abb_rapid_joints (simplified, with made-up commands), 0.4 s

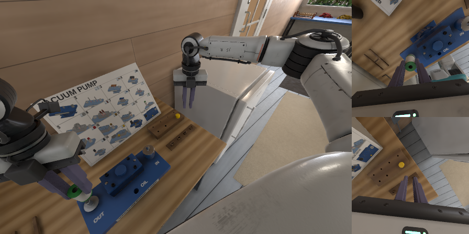R joints 99 44 -102 81 -83 85 60, 537 -279 918, 0 0 -100, -40 -92 0, 17. L joints 106 42 -100 120 -70 88 -112, 329 151 954, -16 2 -99, -15 -99 0, 32. Torso joints 341. Base. Camera 143 -34 1312, 63 -29 -72, -42 -91 0
T_ROB_R: MoveAbsJ [98.8,43.8,-101.8,81.4,-82.8,85.4,60.3], v10, fine, tool0;
T_ROB_R: g_MoveTo 17.2;
T_ROB_L: MoveAbsJ [106.4,41.7,-99.7,120.4,-70.0,88.3,-112.0], v10, fine, tool0;
T_ROB_L: g_MoveTo 32.3;
Set_torso [341.5];
Set_base [0.0,0.0,0.0];

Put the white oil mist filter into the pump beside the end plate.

T_ROB_R: MoveAbsJ [98.8,43.8,-101.8,81.4,-82.9,85.4,60.3], v10, fine, tool0;
T_ROB_L: MoveAbsJ [106.2,41.9,-99.5,122.8,-69.7,88.5,-110.9], v40, fine, tool0;
T_ROB_L: g_MoveTo 28.6;
Set_base [-0.2,0.0,0.0];
